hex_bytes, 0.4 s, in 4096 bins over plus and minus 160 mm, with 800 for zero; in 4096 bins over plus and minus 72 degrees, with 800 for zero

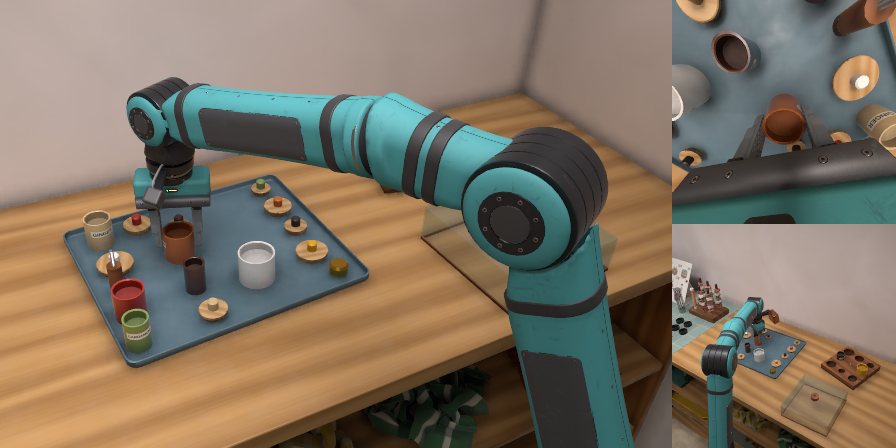R -222 706 915, 0 100 0, -99 0 -13, 50. Base. Camera 748, 3 59 81, 100 -4 0

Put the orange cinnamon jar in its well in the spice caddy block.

732667516800800800A3D800800800
